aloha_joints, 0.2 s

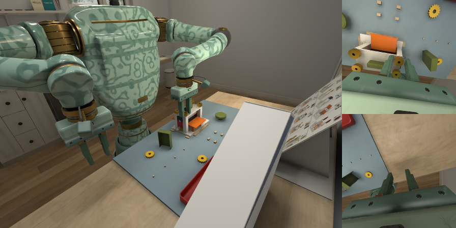R joints 105 74 -111 128 111 -93 86, 366 -326 159, 0 0 -100, -9 -100 0, 34. L joints 88 22 -98 114 107 -99 122, 370 45 123, 0 0 -100, -5 -100 0, 32. Torso joints 328. Base. Camera 739 -423 450, -61 63 -49, 74 67 -7
[1.532, 0.383, -1.718, 1.997, 1.876, -1.735, 2.127, 0.29, 1.830, 1.297, -1.939, 2.226, 1.940, -1.624, 1.505, 0.31, 0.328, 0.000, 0.000, 0.000]

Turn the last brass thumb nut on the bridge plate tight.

[1.531, 0.384, -1.718, 1.999, 1.876, -1.736, 2.120, 0.00, 1.830, 1.297, -1.939, 2.227, 1.940, -1.624, 1.506, 0.31, 0.328, 0.000, 0.000, 0.000]
